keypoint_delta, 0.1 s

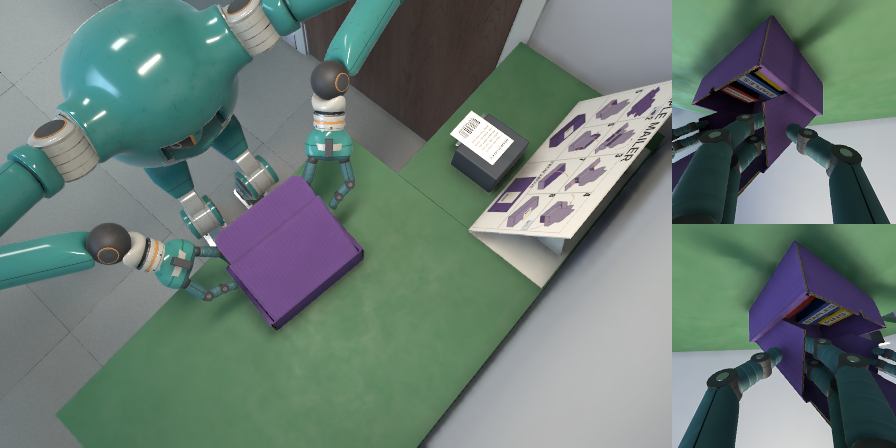R -242 1035 244, 77 62 -13, 24 -10 97, 12, tips 0 -10 145, 12 23 149, -12 15 148. L -57 1025 399, -5 64 -77, 100 7 -1, 12, tips 0 11 145, 12 -23 149, -12 -15 148. Base. Camera 1159, -4 95 32, 100 4 0

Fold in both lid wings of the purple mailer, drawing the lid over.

R478496470495506491502500519t500490500i500500498m500506498 L515473518496512511487514517t500505500i500504497m500498498
